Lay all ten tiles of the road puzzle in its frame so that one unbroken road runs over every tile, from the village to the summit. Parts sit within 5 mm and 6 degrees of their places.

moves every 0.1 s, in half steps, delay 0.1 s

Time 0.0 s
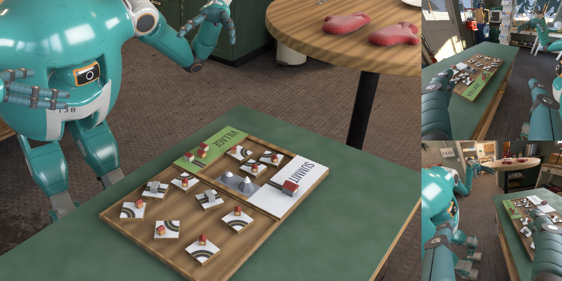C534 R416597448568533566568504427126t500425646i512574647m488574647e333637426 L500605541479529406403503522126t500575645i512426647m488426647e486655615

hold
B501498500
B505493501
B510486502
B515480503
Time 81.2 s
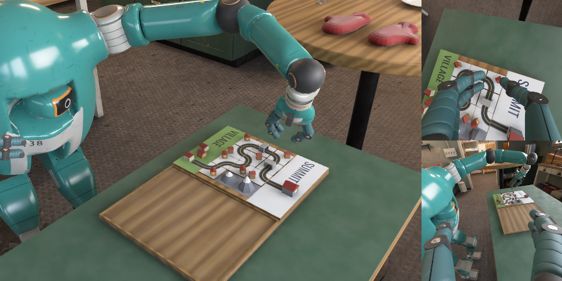C534 R409597406566533568571504429126t500425646i512574647m488574647e326637381 L547639473503589545588519456038t500529646i512474647m488473647e516579515

L429426493499552490500
L425436492497554490500
L425448492495554491500m500498500
L426468494495556491500
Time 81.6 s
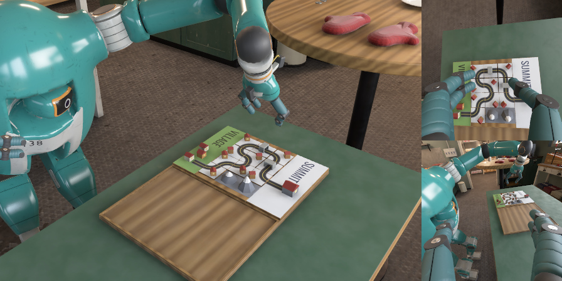C534 R409597406566533568571504429126t500425646i512574647m488574647e326637381 L534626471525589538569512428058t500538645i512463646m488463646e515572522

L426484494495556491500
L425494492494554493500e494484523
L426500494494554493500
L434500494494548493500
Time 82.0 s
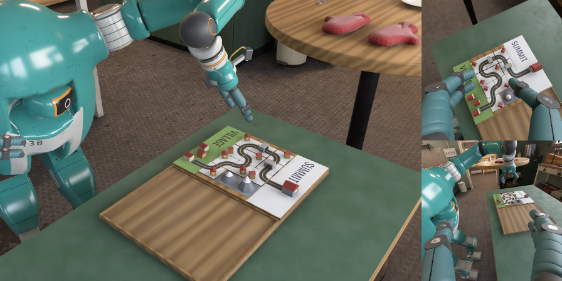C534 R409597406566533568571504429126t500425646i512574647m488574647e326637381 L518622469544588520534504406058t500538645i512463646m488463646e514569529

L445500497495540497500
L463500496496528499500
L483502499498514501500
L494500500498504501500
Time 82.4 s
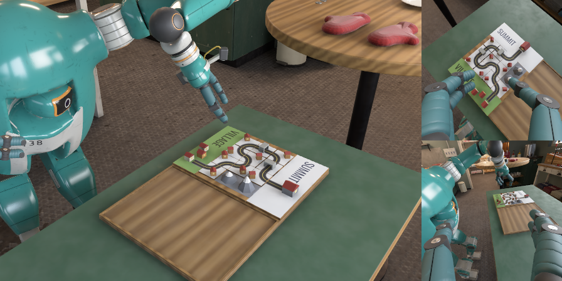C534 R409597406566533568571504429126t500425646i512574647m488574647e326637381 L508622468550587504508500400058t500538645i512463646m488463646e513568532

hold
L500500500
hold
hold
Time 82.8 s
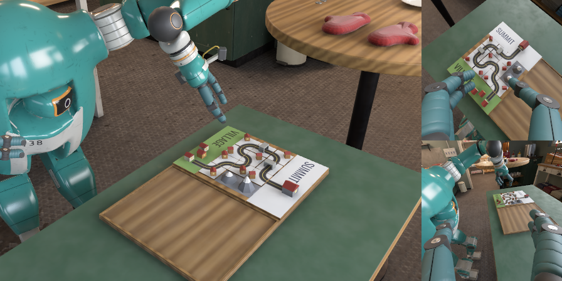C534 R409597406566533568571504429126t500425646i512574647m488574647e326637381 L508622468550587503508499400058t500538645i512463646m488463646e513568532

hold
hold
hold
hold
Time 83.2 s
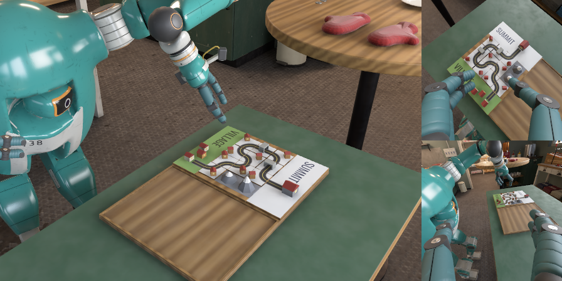C534 R409597406566533568571504429126t500425646i512574647m488574647e326637381 L508622468550587503508500400058t500538645i512463646m488463646e513568532

hold
hold
hold
hold
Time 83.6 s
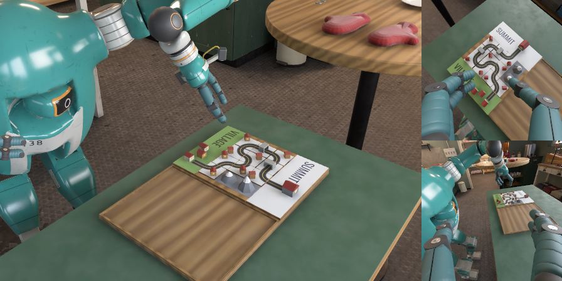C534 R409597406566533568571504429126t500425646i512574647m488574647e326636381 L508622468550587503508500400058t500538645i512463646m488463646e513568532

done
